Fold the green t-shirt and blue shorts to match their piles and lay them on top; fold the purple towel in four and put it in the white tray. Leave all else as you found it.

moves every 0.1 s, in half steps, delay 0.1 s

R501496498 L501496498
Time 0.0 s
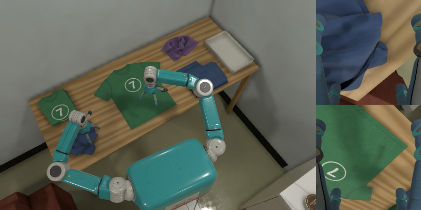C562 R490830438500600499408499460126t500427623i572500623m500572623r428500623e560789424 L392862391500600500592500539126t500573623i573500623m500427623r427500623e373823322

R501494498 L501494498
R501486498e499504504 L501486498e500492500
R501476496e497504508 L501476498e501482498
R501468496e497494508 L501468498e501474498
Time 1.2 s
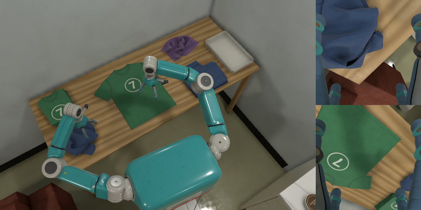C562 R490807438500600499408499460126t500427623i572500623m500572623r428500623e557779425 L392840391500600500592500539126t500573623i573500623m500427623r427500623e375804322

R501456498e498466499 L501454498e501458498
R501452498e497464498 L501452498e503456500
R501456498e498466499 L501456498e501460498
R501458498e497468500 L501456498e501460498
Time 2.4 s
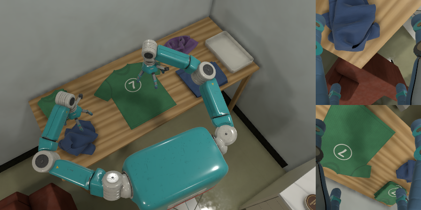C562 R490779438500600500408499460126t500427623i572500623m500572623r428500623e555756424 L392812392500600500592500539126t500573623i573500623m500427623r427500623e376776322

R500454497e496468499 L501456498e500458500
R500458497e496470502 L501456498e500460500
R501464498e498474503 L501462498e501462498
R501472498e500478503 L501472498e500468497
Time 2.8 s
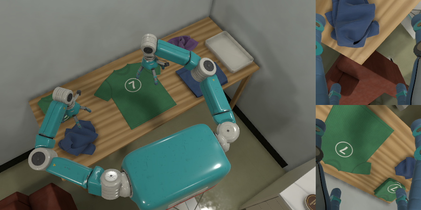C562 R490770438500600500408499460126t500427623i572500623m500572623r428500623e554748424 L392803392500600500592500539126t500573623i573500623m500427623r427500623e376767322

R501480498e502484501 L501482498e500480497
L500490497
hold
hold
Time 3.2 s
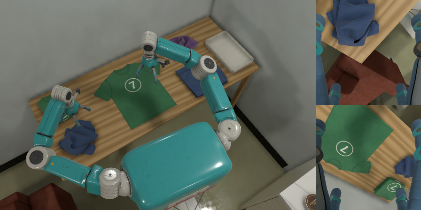C562 R490768438500600500408500460126t500427623i572500623m500572623r428500623e554745424 L392800391500600500592500539126t500573623i573500623m500427623r427500623e376762322

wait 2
E499500
E485499
E457496
E422492
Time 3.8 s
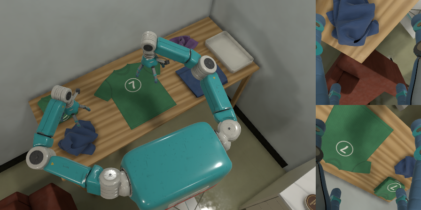C562 R490767438500600500408500460126t500427623i572500623m500572623r428500623e554745424 L392800392500600500592500539126t500573623i573500623m500427623r427500623e376762322

E392489
E373487
E369487
E383489
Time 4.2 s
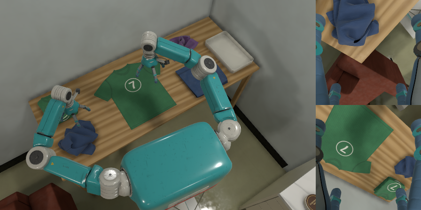C562 R490767438500600500408500460126t500427623i572500623m500572623r428500623e554745424 L392800392500600500592500539126t500573623i573500623m500427623r427500623e376762322

L502496498 E410492
E447495
hold
hold
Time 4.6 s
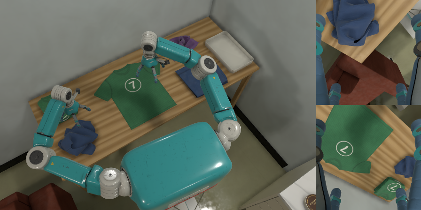C562 R490767438500600500408500460126t500427623i572500623m500572623r428500623e554745424 L392800392500600500592500539126t500573623i573500623m500427623r427500623e376762322

hold
hold
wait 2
E502500
E517501
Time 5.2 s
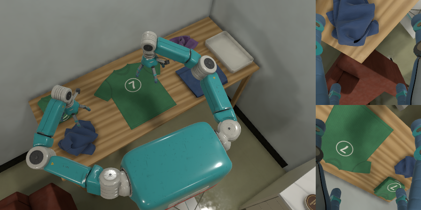C562 R490767438500600500408500460126t500427623i572500623m500572623r428500623e554745424 L392800392500600500592500539126t500573623i573500623m500427623r427500623e376762322

E544502
E578503
E609504
E633505
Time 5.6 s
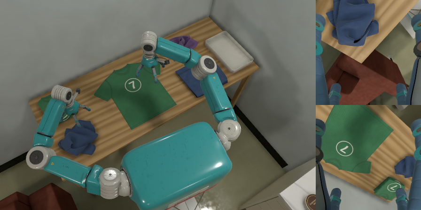C562 R490767438500600500408500460126t500427623i572500623m500572623r428500623e554745424 L392800392500600500592500539126t500573623i573500623m500427623r427500623e376762322

E646506
E647506
E637506
E616505
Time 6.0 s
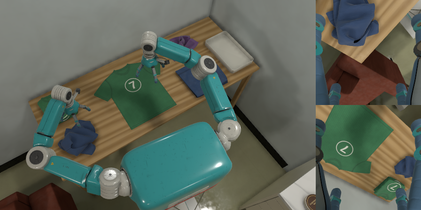C562 R490767438500600500408500460126t500427623i572500623m500572623r428500623e554745424 L392800392500600500592500539126t500573623i573500623m500427623r427500623e376762322

E585503
E550502
hold
hold
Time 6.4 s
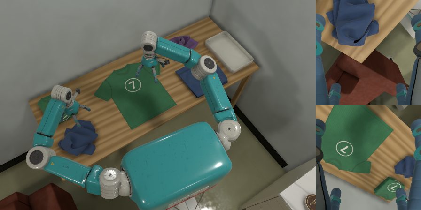C562 R490767438500600500408500460126t500427623i572500623m500572623r428500623e554745424 L392800392500600500592500539126t500573623i573500623m500427623r427500623e376762322

hold
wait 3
E497503
E478518
E449543
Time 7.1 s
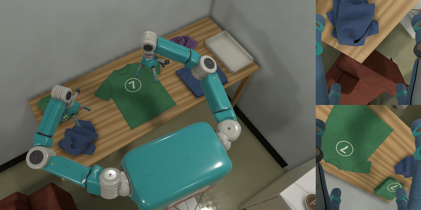C562 R490767438500600500408500460126t500427623i572500623m500572623r428500623e554745424 L392800392500600500592500539126t500573623i573500623m500427623r427500623e376762322

E418570
E400586
E402584
E424565
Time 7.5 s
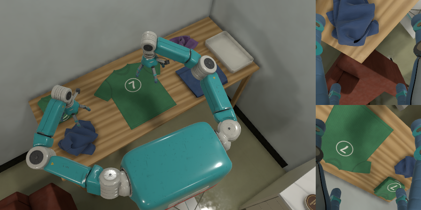C562 R490767438500600500408500460126t500427623i572500623m500572623r428500623e554745424 L392800392500600500592500539126t500573623i573500623m500427623r427500623e376762322

hold
hold
hold
hold
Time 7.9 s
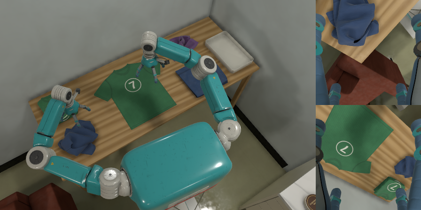C562 R490767438500600500408500460126t500427623i572500623m500572623r428500623e554745424 L392800392500600500592500539126t500573623i573500623m500427623r427500623e376762322

hold
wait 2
B500500498
B500500491
B500500480
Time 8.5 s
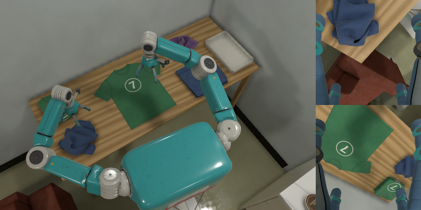C562 R490767438500600500408500460126t500427623i572500623m500572623r428500623e554745424 L392800392500600500592500539126t500573623i573500623m500427623r427500623e376762322

B500500468
R503496497 L503496499 B500499458
B500497450
R502498501 L501498503 B500496443
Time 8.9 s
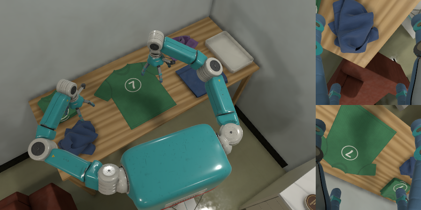C562 R500767439500600500405500468126t500427623i572500623m500572623r428500623e562745420 L398800401500600500595500531126t500573623i573500623m500427623r427500623e376762334

B500494435
L502498500 B500492429
R502498498 B500489427
B501487426
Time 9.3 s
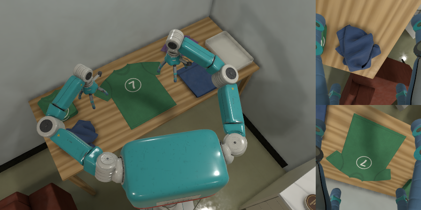C562 R522767440500600500401500487126t500427623i572500623m500572623r428500623e579745410 L415800423500600500599500512126t500573623i573500623m500427623r427500623e381762360

L502498500 B501484423
B502482423
R502498500 B503479425
B503476433
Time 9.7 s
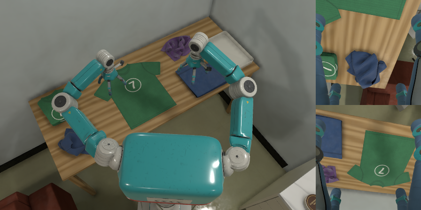C562 R548767435500600500401500510126t500427623i572500623m500572623r428500623e597745392 L440800443500600500599500489126t500573623i573500623m500427623r427500623e392762391

B503473444
L496498499 B503471450
B502468458
R501500502 L500498500 B501466467
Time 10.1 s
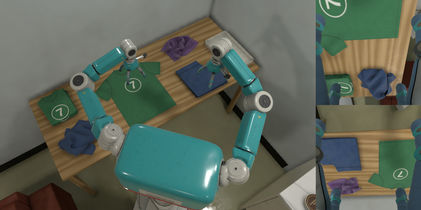C562 R571767427500600500405499531126t500427623i572500623m500572623r428500623e610745375 L466800458500600500595500469126t500573623i573500623m500427623r427500623e409762416

B501465472
L496496495 B501464480
B500462494
R497496499 B504461501
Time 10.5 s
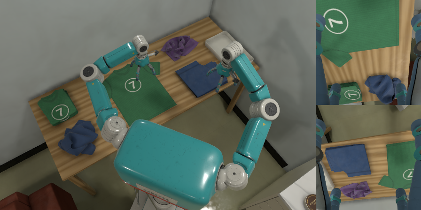C562 R580767423499600500408499539126t500427623i572500623m500572623r428500623e614745368 L479800463500600500592500460126t500573623i573500623m500427623r427500623e418762427

B517462499
B533461511
R509506515 L508504512 B544463519
B549464521
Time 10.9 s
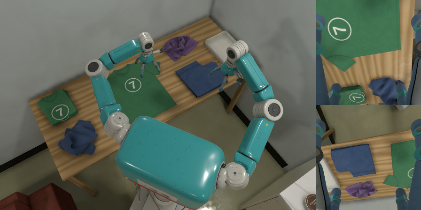C562 R587766426500600501410499543126t500427623i572500623m500572623r428500623e619745371 L487799470500600501590500457126t500573623i573500623m500427623r427500623e425762437

B547465521
L495492489 B539465523
R496492487 B526465524
B511465525
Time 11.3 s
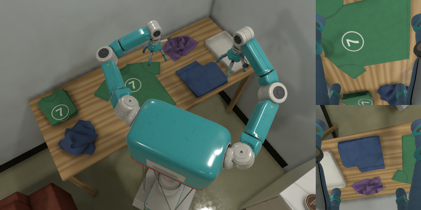C562 R596767446499600500410500543126t500427623i572500623m500572623r428500623e627745389 L497800489500600500590500456126t500573623i573500623m500427623r427500623e433762456

B502465530
B499467527
B498469520
B498470530
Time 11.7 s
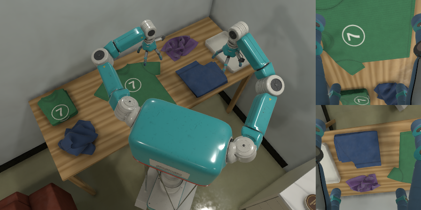C562 R590767452500600500407500537126t500427623i572500623m500572623r428500623e626745398 L488800488500600500593500463126t500573623i573500623m500427623r427500623e428762451

B499470542
B499472548
R497496497 L497498497 B498474556
B498476561
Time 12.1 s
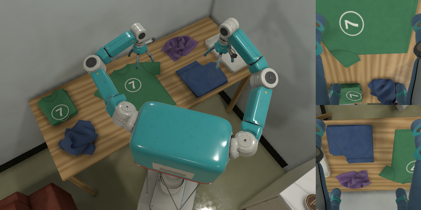C562 R578767459500600500403500525126t500427623i572500623m500572623r428500623e620745409 L472800483500600500597500474126t500573623i573500623m500427623r427500623e417762438

R498498500 L498498500 B498479562
L500498502 B499481571
B500483578
R496496498 B500486578
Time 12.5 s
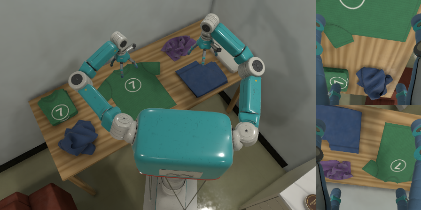C562 R557767466499600500400499505126t500427623i572500623m500572623r428500623e607745425 L448800467500600500600500494126t500573623i573500623m500427623r427500623e403762412

L500498498 B501489581
B502492579
B502495579
B502497577
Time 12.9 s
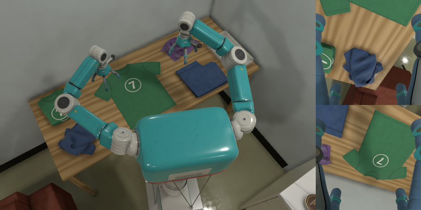C562 R530767468500600500402500482126t500427623i572500623m500572623r428500623e589744440 L424800445500600500599500517126t500573623i573500623m500427623r427500623e393762381

R500498498 B503500570
B503503564
L499498504 B503505560
B503507553
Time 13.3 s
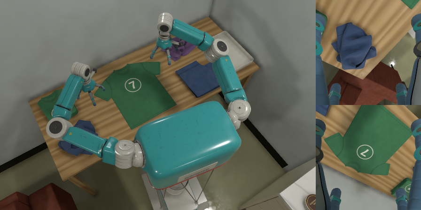C562 R506767466500600500407500462126t500427623i572500623m500572623r428500623e569745451 L407800421500600500593500537126t500573623i573500623m500427623r427500623e390762352

B502509543
L502498501 B501511533
R504498500 B500512524
B500513514
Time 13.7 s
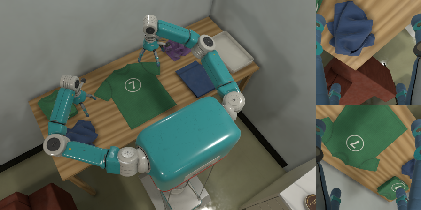C562 R490767463500600500414500450126t500427623i572500623m500572623r428500623e555745457 L398800405500600500587500550126t500573623i573500623m500427623r427500623e391762334

R505496499 L504496500
R504496498
hold
hold
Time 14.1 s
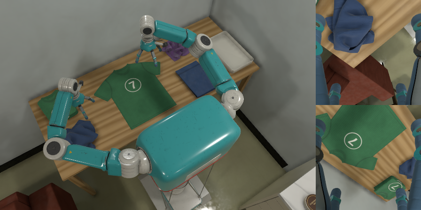C562 R488767463500600500415500448126t500427623i572500623m500572623r428500623e553745458 L397800403500600500586500552126t500573623i573500623m500427623r427500623e392762332

R501498498t500501500i499500500m500499500r501500500 L501498498t500499500i499500500m500501500r501500500 B500500500
R506504499t500509500i491500500m500491500r509500500 L507500500t500491500i491500500m500509500r509500500
R509512496t500512500i488500500m500488500r512500500e512502507 L515504502t500488500i488500500m500512500r512500500
R515520498t500511500i489500500m500489500r511500500e526498511 L525510506t500489500i489500500m500511500r511500500
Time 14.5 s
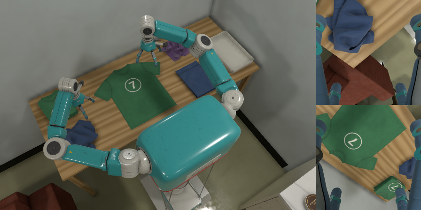C562 R488768463500600500415500447126t500430624i569500624m500569624r431500624e553745458 L398800403500600500586500552126t500570623i570500624m500430624r430500624e392762332

R519528495t500508499i490500499m500490499r510500499e529498513 L532514506t500492500i489500500m500511500r511500500
R524538496t500506500i489500500m500489500r511500500e540500515 L538520507t500494500i489500500m500511500r511500500
R526546495t500505500i489500500m500489500r511500500e543494515 L543526510t500495500i489500500m500511500r511500500
R531554496t500505500i488500500m500488500r512500500e545494514 L551532513t500495500i489500500m500511500r511500500
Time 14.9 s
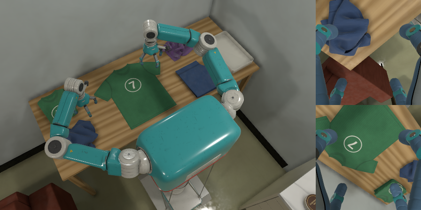C562 R492775462500600500415500447098t500443623i555500623m500555623r445500623e560745461 L404804404500600500586500552099t500557624i555500624m500445624r445500624e392764334

R534562495t500507500i489500500m500489500r511500500e547508515 L557536514t500494500i489500500m500511500r511500500
R535570493t500508500i489500500m500489500r511500500 L560540513t500492500i489500500m500511500r511500500
R535574493t500509500i490500500m500490500r510500500 L562544514t500491500i489500500m500511500r511500500
R535576493t500508500i495500500m500495500r505500500 L560546513t500491500i495500500m500505500r505500500
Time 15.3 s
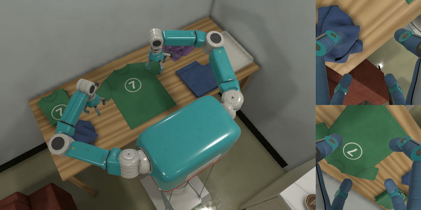C562 R499789461500600500415500448077t500451623i542500623m500542623r458500623e569747464 L416812407500600500586500552078t500550624i542500624m500458624r458500624e394769339

R535576493502502501500t500509500i496500500m500496500r504500500 L556548511t500491500i496500500m500504500r504500500
R533576492t500504500i493500499m500493499r507500499 L554548512t500497500i494500499m500506499r507500499
R533576492t500515496i476500492m500476492r524500492 L552550511t500486496i476500492m500524492r524500492
R530578493t500503500i498500500m500498500r502500500 L549552509t500497499i496500499m500504499r504500499
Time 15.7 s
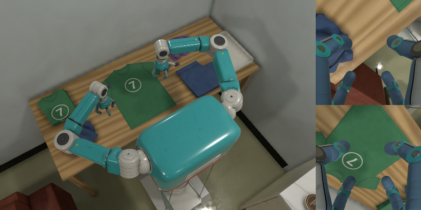C562 R506806460499600500414500448061t500461623i535500623m500535623r465500623e577756467 L428823411500600500586500552061t500540624i535500623m500465623r465500623e397776345

R528576493t500502500i506500501m500506501r494500501 L547552508t500498500i506500501m500494501r494500501
R526576492 L543552506i512500503m500488503
R524578491 L541554506
R524578491 L537556504
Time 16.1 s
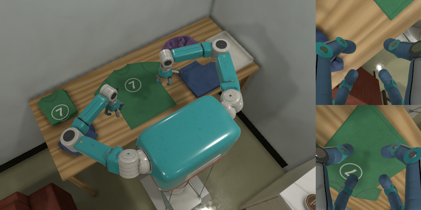C562 R512823459500600500414500448053t500466623i532500623m500532623r468500623e583765468 L438835413500600500586500552054t500535623i532500623m500468623r468500623e400783350

R522578490 L537556504
R521580492500502500500 L534558502
R520580491 L531558503
R520580491 L531562500
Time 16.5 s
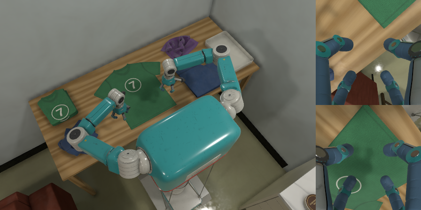C562 R517841457500600500414500449055t500466623i534500623m500534623r466500623e587775467 L446847414500600500586500552056t500535623i535500623m500465623r466500623e405791353

R517580492 L529564502
R517578492 L525562501
R514572492 L522560499
R513564494 L518554497500502500500
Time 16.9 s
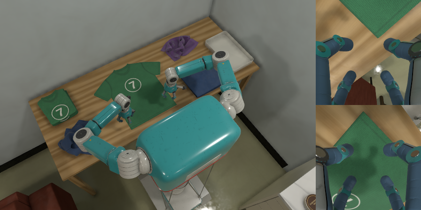C562 R520859455500600500414500449055t500466623i534500623m500534623r466500623e589785465 L452862414500600500586500552056t500535623i535500623m500465623r466500623e410798355

R510556492 L515548498
R508544495 L513538498
R505536496 L508532498
R505526496 L506522499
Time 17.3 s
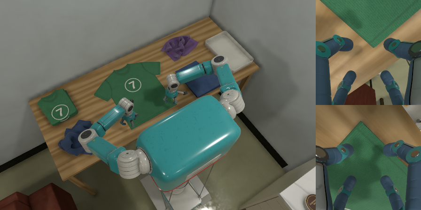C562 R523872454500600500414500449055t500466623i534500623m500534623r466500623e589792463 L455873414501600500586500551056t500535623i535500623m500465623r466500623e414804356

R505518496 L504514498
R503508499 L504506498
hold
hold
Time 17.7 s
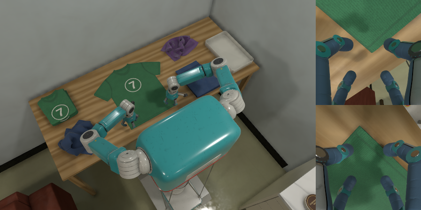C562 R523877454500600500414500449055t500466623i534500623m500534623r466500623e589795462 L456877414501600500586500551056t500535623i535500623m500465623r466500623e415806356

hold
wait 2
R502494497 L501494498
hold
hold
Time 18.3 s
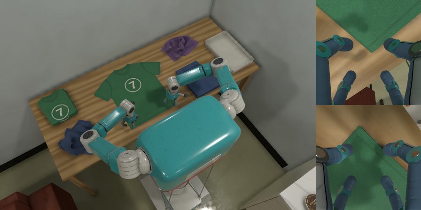C562 R523876454500600500414500449055t500466623i534500623m500534623r466500623e589795462 L456876414501600500586500551056t500535623i535500623m500465623r466500623e415806356

hold
R502500501 L501500498
R503504499 L501506498
R506512499 L504512498
R507516500 L504514498
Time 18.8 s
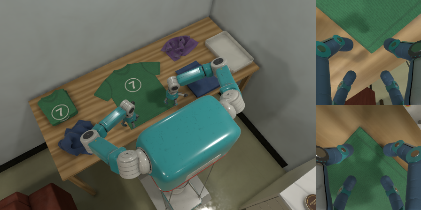C562 R524877454500600500414500449055t500466623i534500623m500534623r466500623e589795462 L456877414501600500586499551056t500535623i535500623m500465623r466500623e415806356

R508518502 L504518498
R508518502 L503520499
R509520501 L503520499
R509520501 L504518498
